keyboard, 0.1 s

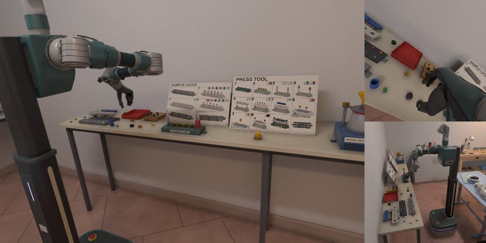R -377 307 1348, 0 100 0, 47 0 88, 45, tips 15 17 124, 23 76 126, 7 77 125, -10 40 66, -22 39 59. Base. Camera 457, -2 31 95, 100 8 0

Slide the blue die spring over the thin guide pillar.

> a24 f7 w10
